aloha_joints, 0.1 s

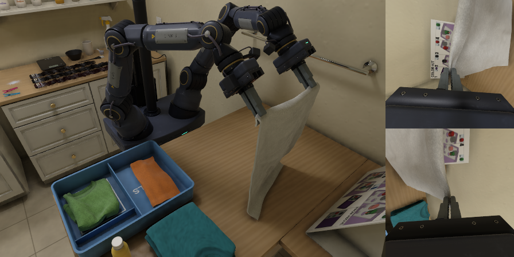R joints -41 34 -17 57 -31 54 -61, 654 -40 390, 76 3 -65, 65 3 76, 4. L joints -3 22 24 66 -50 56 -61, 646 194 390, 76 3 -65, -65 -3 -76, 6. Torso joints 450. Base. Camera 966 -480 733, -64 48 -61, 60 80 0
[-0.045, 0.392, 0.417, 1.160, -0.871, 0.972, -1.058, 0.05, -0.715, 0.600, -0.290, 0.987, -0.539, 0.943, -1.064, 0.04, 0.450, 0.000, 0.000, 0.000]

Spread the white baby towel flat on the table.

[-0.049, 0.438, 0.409, 1.118, -0.902, 0.906, -1.065, 0.06, -0.701, 0.627, -0.307, 0.967, -0.560, 0.876, -1.040, 0.01, 0.450, 0.000, 0.000, 0.000]
